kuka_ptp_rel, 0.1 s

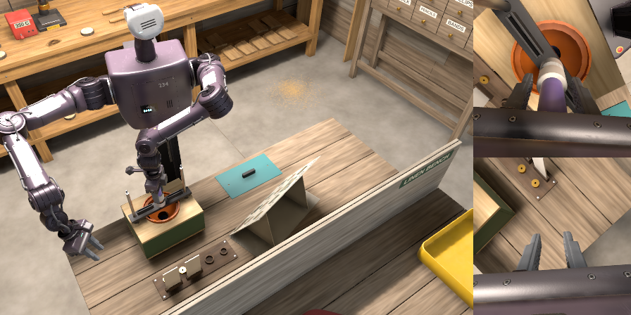R joints 107 63 -121 87 -55 24 -126, 553 -331 1002, 18 38 -91, 90 -43 0, 30. L joints 106 -8 -116 103 -59 9 -96, 331 -83 946, -1 0 -100, -90 43 1, 52. Torso joints 798. Base. Camera 1387 -117 2231, -65 22 -73, 33 94 -1

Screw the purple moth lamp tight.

L: PTP_REL {A1 -1.63, A2 0.65, A3 1.30, A4 -0.24, A5 -1.95, A6 -1.33, A7 10.57}
